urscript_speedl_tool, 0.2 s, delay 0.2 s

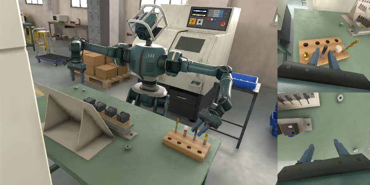R -371 449 1143, -1 100 0, -91 -1 42, 66. L 322 548 777, -71 57 -41, -50 0 86, 29. Base. Camera 631, 2 41 91, 100 -6 0

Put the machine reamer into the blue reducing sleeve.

speedl(in_tool([0.000, 0.000, 0.000, 0.00, 0.00, 0.00]), a=5) # right
rq_move(103) # right
speedl(in_tool([0.001, -0.001, 0.003, -0.01, 0.00, 0.00]), a=5) # left
rq_move(255) # left
set_base([0.000, 0.000, 0.00])
